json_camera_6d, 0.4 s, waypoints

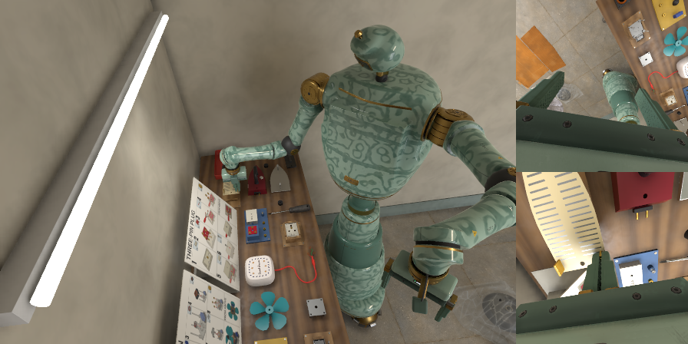R -99 80 1517, 11 72 68, 99 -13 -2, 2. L 346 284 707, 11 73 68, -74 -40 54, 110. Base. Camera 2037, -11 -73 -68
{"right": {"position": [-0.099, 0.080, 1.517], "rotation": [-0.072, -0.679, 0.731, 0.991, -0.128, -0.022], "gripper": 0.002}, "left": {"position": [0.346, 0.284, 0.707], "rotation": [-0.662, 0.560, -0.497, -0.741, -0.396, 0.541], "gripper": 0.110}, "base": [0.000, 0.000, 0.000]}

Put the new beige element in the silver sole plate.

{"right": {"position": [0.045, 0.028, 1.532], "rotation": [-0.048, -0.689, 0.723, 0.992, -0.115, -0.044], "gripper": 0.000}, "left": {"position": [0.346, 0.283, 0.707], "rotation": [-0.663, 0.560, -0.497, -0.741, -0.396, 0.541], "gripper": 0.110}, "base": [0.000, 0.000, 0.000]}
